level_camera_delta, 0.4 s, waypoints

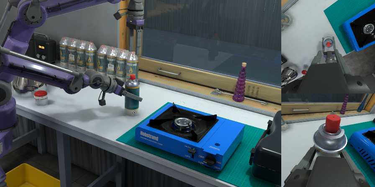R -2 617 1384, 73 50 46, 53 0 -85, 67. L -13 399 1380, 0 100 0, 53 0 -85, 44. Camera 1503, 1 40 92, 100 -4 0

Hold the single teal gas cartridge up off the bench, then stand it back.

R500447500500500500490 L500500500
